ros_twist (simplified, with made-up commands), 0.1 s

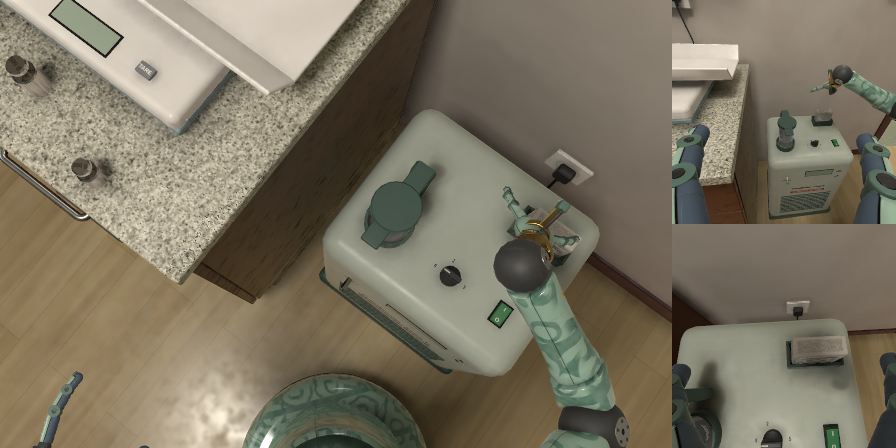R 406 -416 922, 41 -52 -75, -79 -61 0, 83, tips 0 -59 90, 0 59 91. L 291 157 1185, 49 -84 -23, -87 -50 -1, 83, tips 0 50 96, 0 -49 97. Camera 300 -75 1867, 17 -5 -98, -26 -97 1

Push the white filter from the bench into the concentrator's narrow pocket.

finished: true
